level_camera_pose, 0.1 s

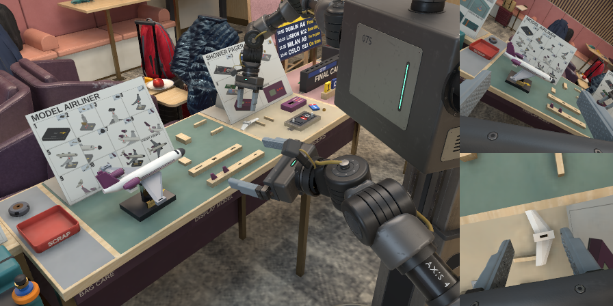R 41 700 1513, -14 95 -27, -74 8 67, 60. L 29 441 688, -74 19 65, 59 -30 75, 110. Base. Camera 787, -2 52 86, 100 3 0
R510675628486595473426508567060 L507610422426519565559470575110 B500500500

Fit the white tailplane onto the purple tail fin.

R511676629486595473426508567060
